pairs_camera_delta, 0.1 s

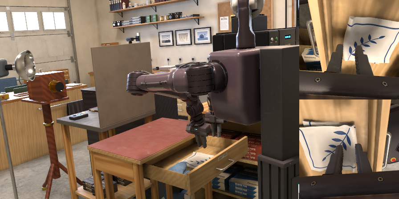R 362 191 1690, 5 99 15, 75 7 -66, 20. L 264 229 1568, 23 89 39, -74 -9 66, 20. Base. Camera 1372, -8 -98 -19

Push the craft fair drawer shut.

R: position x=-5 y=-33 z=+21 rotation rx=+0.0 ry=+0.1 rz=+0.0 | L: position x=+14 y=-6 z=-20 rotation rx=+2.9 ry=-0.9 rz=+3.0 grip=-20 | base forward=+0 left=+0 turn_left=+0.0
